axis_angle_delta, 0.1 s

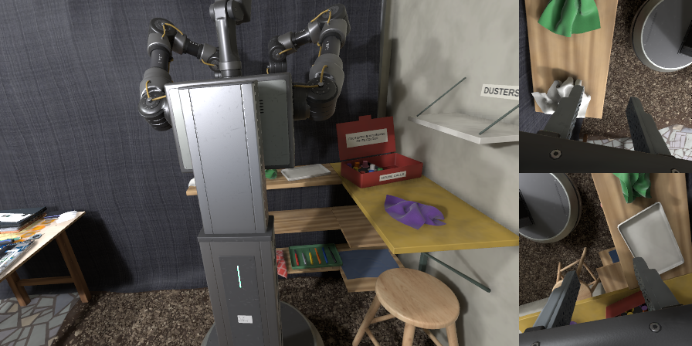R 459 -127 352, 0 0 -100, 100 0 0, 60. L 455 113 333, 0 0 -100, -100 1 0, 49. Base. Camera -792 -170 548, 93 12 -36, 10 -99 -8

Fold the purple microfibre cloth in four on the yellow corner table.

right position: 0.0 0.1 0.0; rotation: -0.86 0.50 0.15 0.1
left position: 0.0 0.1 0.0
base: 0.0 0.0 -3.6
